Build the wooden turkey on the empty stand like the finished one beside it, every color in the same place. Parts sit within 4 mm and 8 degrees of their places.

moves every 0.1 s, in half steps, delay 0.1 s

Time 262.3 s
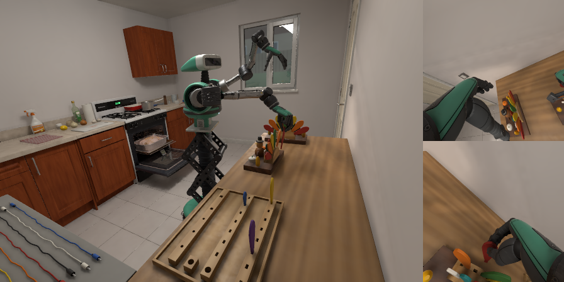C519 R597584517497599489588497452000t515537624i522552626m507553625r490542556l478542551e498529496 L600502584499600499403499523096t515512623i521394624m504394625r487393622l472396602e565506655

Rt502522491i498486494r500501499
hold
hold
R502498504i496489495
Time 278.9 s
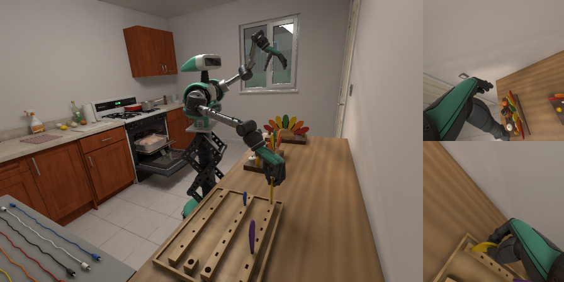C519 R551600411490598481589500454001t515538624i524553626m506555625r490540564l479540558e479537492 L600502583500600500403500523096t515512623i521394624m504394625r487393622l472396602e565506655

R500446502r500500497
R500434502m499489494r500500497l500500498
R500416500r500500497l500500498
R498402500
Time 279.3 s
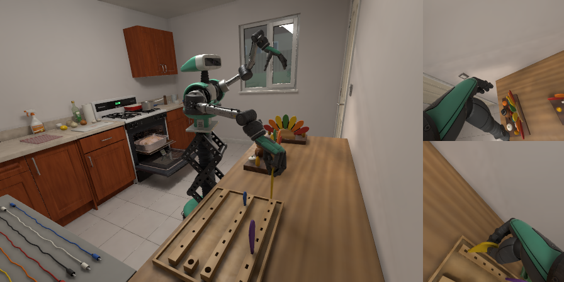C519 R552588411490598481589500454000t515538624i524553626m506555625r490540560l479539555e478536492 L600502583500600500403500523096t515512623i521394624m504394625r487393622l472396602e565506655

R500392502r500501497l500501498
R501388506500500502500
R506388517498500502500e509466505
R512394535496500502500r500501499l500501498
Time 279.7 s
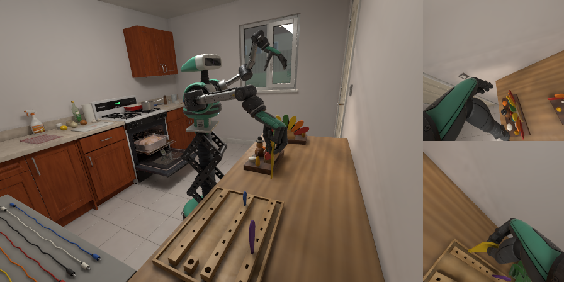C519 R552566412490598481589500454000t515538624i524553626m506555625r490541557l478540553e478531492 L600502583500600500403500523096t515512623i521394624m504394625r487393622l472396602e565506655

R521412560494500503500
R528438583494502503500
R534464599492502503500r499501499l500501500
R537484606492500503500
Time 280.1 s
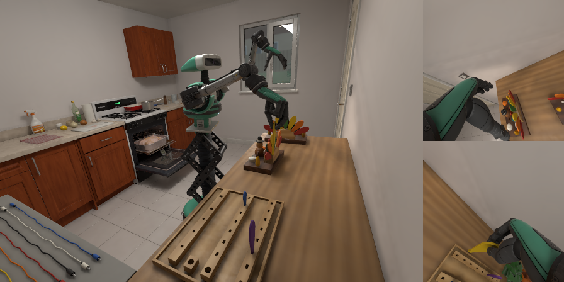C519 R557549426489597477588499453000t515538624i524553626m506555625r490541557l478541551e475528493 L600502583499600500403500523096t515512623i521394624m504394625r487393622l472396602e565506655

R540496610492500503500
R540500610493502505500
R540502610493502505500
R540500610492500503500
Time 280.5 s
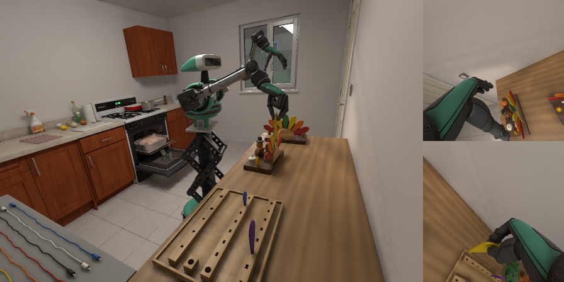C519 R565548448486595471588498452000t515538624i524553626m506555625r490542556l478542551e472530492 L599502583499600500403500523096t515512623i521394624m504394625r487393622l472396602e565506655

R540500610492500503500e519478504
R538500610492500503500
R537498608492500503500
R540500610493500505500
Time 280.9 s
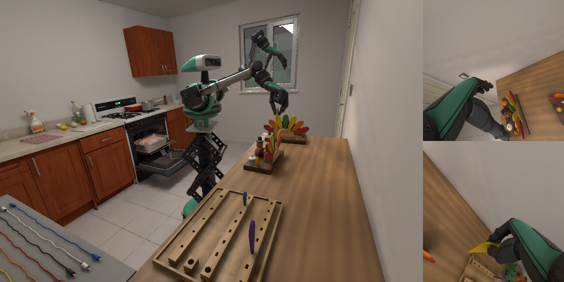C519 R573548471485592464588496452000t515538624i524553626m506555625r490542556l478542551e475527493 L600502583499600500403500523096t515512623i521394624m504394625r487393622l472396602e565506655

R539500608492502503500
R539500608492502503500
R539500608492500503500
R540498610492500503500e572454530
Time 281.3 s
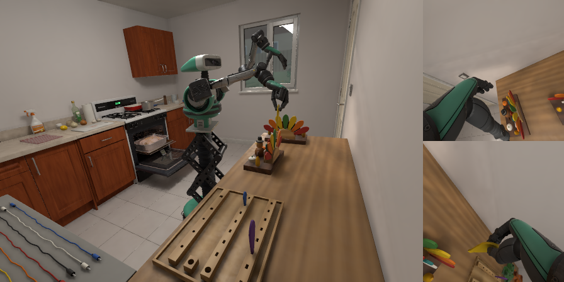C519 R581548494482590459588495452000t515538624i524553626m506555625r490542556l478542551e486520495 L600502583500600500403500523096t515512623i521394624m504394625r487393622l472396602e565506655

R537500608492502503500e575452537
R537504608490502503500e580458545
R537518606492500503500e580470549
R536534596492500503500e576482549
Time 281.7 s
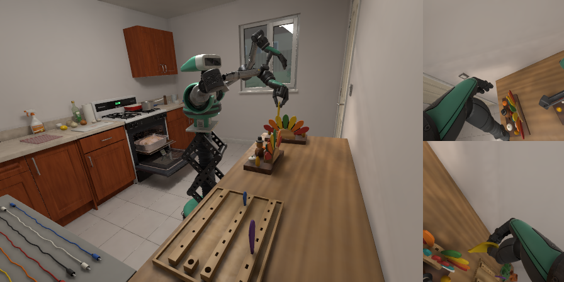C519 R589549517480586453587494452000t515538624i524553626m506555625r490542556l478542551e502511503 L599502583500600500403500523096t515512623i521394624m504394625r487393622l472396602e565506655

R524564562e556506531
R507594525e531526508
R493606495500500500500e511538491
R485598480e498534484
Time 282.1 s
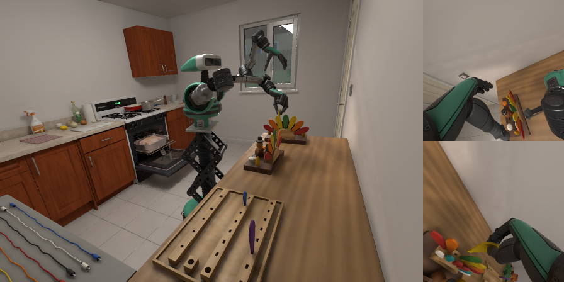C519 R593564528479585451587494452000t515538624i524553626m506555625r490542556l478542551e515511509 L600502583499600500403500523096t515512623i521394624m504394625r487393622l472396602e565506655

R485578478
R490552485
R495526493
hold
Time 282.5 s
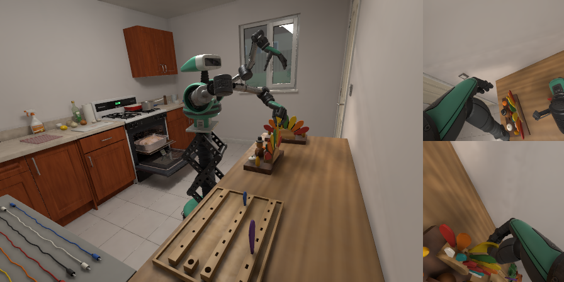C519 R590579524479585451587494452000t515538624i524553626m506555625r490542556l478542551e514517506 L599502583500600500403500523096t515512623i521394624m504394625r487393622l472396602e565506655

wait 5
R498498500
hold
hold
hold
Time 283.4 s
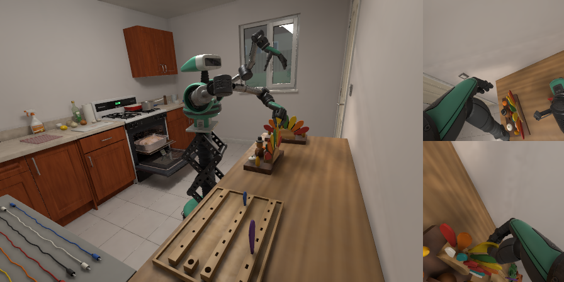C519 R590579524479585451587494452000t515538624i524553626m506555625r490542556l478542551e514518506 L600502583500600500403500523096t515512623i521394624m504394625r487393622l472396602e565506655

R500500500500502500500
R500502498502508500500t504525489i496485493r500501500
R500504498502512500500
R500504498502512500500
R500502498502510500500
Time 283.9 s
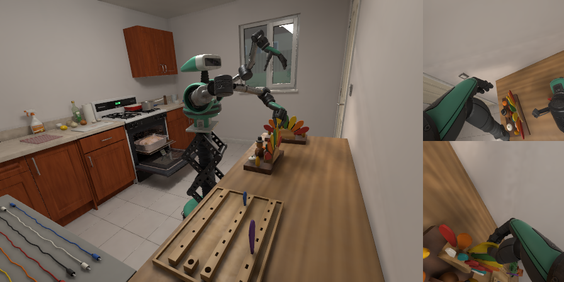C519 R590580524476585453584494447000t515538624i524553626m506554625r490543556l478542551e515518506 L600502583500600500403500523096t515512623i521394624m504394625r487393622l472396602e565506655

R500502498
R498502498
R498502498
R498502498
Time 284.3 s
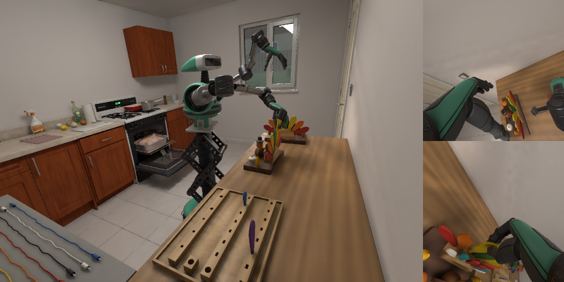C519 R590580523475586455582494444000t515538624i524553626m506554625r490543556l478542551e516519507 L600502583500600500403500523096t515512623i521394624m504394625r487393622l472396602e565506655

R498504498
R498506498
R500508498
R500508498
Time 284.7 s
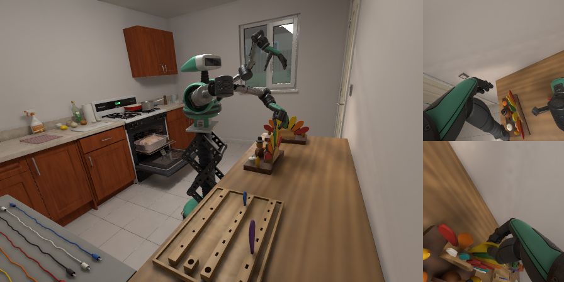C519 R589581523475586455583495444000t515538624i524553626m506554625r490543556l478542551e515519507 L600502583500600500403500523096t515512623i521394624m504394625r487393622l472396602e565506655

R498508498
R498508496
R498510496
R498510496
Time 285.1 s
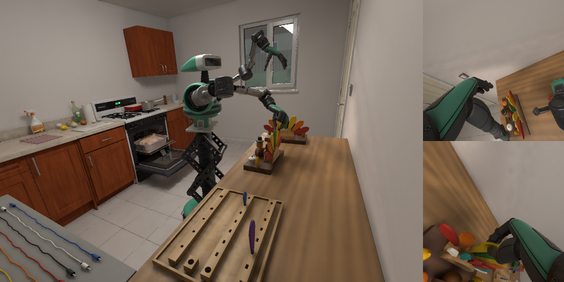C519 R589583522475586455583494444000t515538624i524553626m506554625r490543556l478542551e515520506 L600502583500600500403500523096t515512623i521394624m504394625r487393622l472396602e565506655

R498510498
R498510498
R498508498
R498508496
